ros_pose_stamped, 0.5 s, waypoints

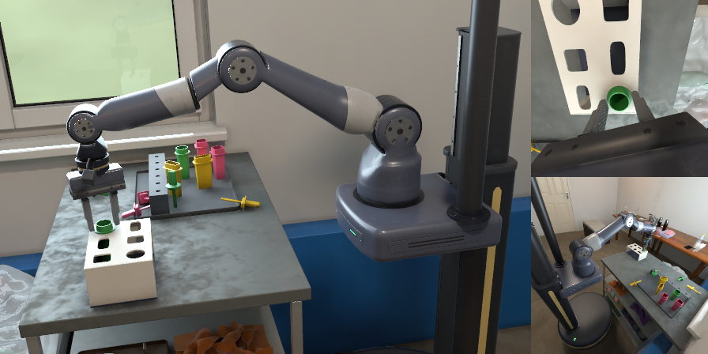R 711 -22 111, -2 0 -100, 97 25 -2, 44. Base. Camera 588 1259 683, -17 -92 -36, -98 20 -4
pose: {position: {x: 0.7107, y: -0.0224, z: 0.1111}, orientation: {x: -0.613, y: -0.790, z: 0.005, w: 0.010}}
gripper: {position: 0.0441}
base: {forward: 0.0000, left: 0.0000, turn_left: 0.000}

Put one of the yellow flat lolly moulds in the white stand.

pose: {position: {x: 0.6942, y: -0.0568, z: 0.1407}, orientation: {x: -0.711, y: -0.703, z: 0.008, w: 0.008}}
base: {forward: 0.0001, left: -0.0002, turn_left: 0.001}
